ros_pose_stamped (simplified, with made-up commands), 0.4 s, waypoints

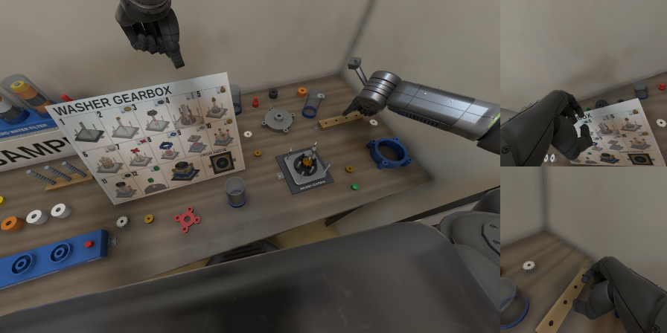R 492 -478 81, 31 11 -94, 32 -95 0, 22, tips 15 21 125, 15 72 126, 7 44 74, -10 40 66, -21 39 60. L 458 57 343, 0 -1 -100, -91 -42 0, 6, tips 17 -32 106, 18 -62 108, 6 -44 75, -10 -40 66, -22 -39 59. Base. Head -12 59. Camera 71 -16 566, 48 -11 -87, -21 -98 0
right_pose: {position: {x: 0.4918, y: -0.4778, z: 0.0807}, orientation: {x: -0.973, y: -0.158, z: -0.165, w: 0.028}}
right_gripper: {position: 0.0218}
right_thumb: {thumb_x: 0.0149, thumb_y: 0.0211, thumb_z: 0.1246}
right_index: {index_x: 0.0151, index_y: 0.0723, index_z: 0.1257}
right_middle: {middle_x: 0.0066, middle_y: 0.0436, middle_z: 0.0739}
right_ring: {ring_x: -0.0096, ring_y: 0.0399, ring_z: 0.0661}
right_little: {little_x: -0.0211, little_y: 0.0392, little_z: 0.0596}
left_pose: {position: {x: 0.4576, y: 0.0567, z: 0.3432}, orientation: {x: 0.843, y: -0.538, z: 0.003, w: 0.002}}
left_gripper: {position: 0.0057}
left_thumb: {thumb_x: 0.0173, thumb_y: -0.0323, thumb_z: 0.1065}
left_index: {index_x: 0.0180, index_y: -0.0623, index_z: 0.1078}
left_middle: {middle_x: 0.0063, middle_y: -0.0436, middle_z: 0.0745}
left_ring: {ring_x: -0.0101, ring_y: -0.0401, ring_z: 0.0662}
left_little: {little_x: -0.0217, little_y: -0.0389, little_z: 0.0594}
base: {forward: 0.0000, left: 0.0000, turn_left: 0.000}
head: {pan: -0.208, tilt: 1.027}

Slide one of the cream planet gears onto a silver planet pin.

right_pose: {position: {x: 0.4825, y: -0.5474, z: 0.0606}, orientation: {x: -0.979, y: 0.110, z: -0.170, w: -0.019}}
right_gripper: {position: 0.0215}
right_thumb: {thumb_x: 0.0151, thumb_y: 0.0210, thumb_z: 0.1246}
right_index: {index_x: 0.0150, index_y: 0.0723, index_z: 0.1257}
right_ring: {ring_x: -0.0097, ring_y: 0.0399, ring_z: 0.0662}
right_little: {little_x: -0.0212, little_y: 0.0388, little_z: 0.0597}
left_pose: {position: {x: 0.4575, y: 0.0567, z: 0.3433}, orientation: {x: 0.843, y: -0.538, z: 0.002, w: 0.002}}
left_gripper: {position: 0.0056}
left_thumb: {thumb_x: 0.0173, thumb_y: -0.0321, thumb_z: 0.1066}
left_index: {index_x: 0.0180, index_y: -0.0624, index_z: 0.1078}
left_middle: {middle_x: 0.0063, middle_y: -0.0433, middle_z: 0.0741}
left_ring: {ring_x: -0.0101, ring_y: -0.0402, ring_z: 0.0664}
left_little: {little_x: -0.0208, little_y: -0.0388, little_z: 0.0593}
base: {forward: -0.0001, left: 0.0000, turn_left: 0.000}
